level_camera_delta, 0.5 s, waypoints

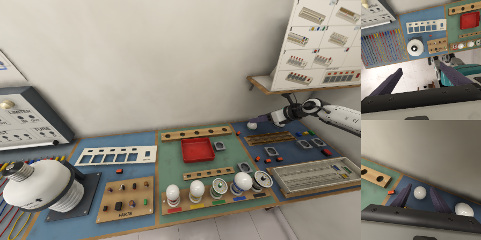R 432 474 515, -26 77 59, 92 1 40, 64. L -368 99 79, 0 100 0, 99 0 10, 128. Base. Head -6 43. Camera 549, 0 68 73, 100 0 0

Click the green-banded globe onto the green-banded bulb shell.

R498552503500500499500 L500500499 B500500500
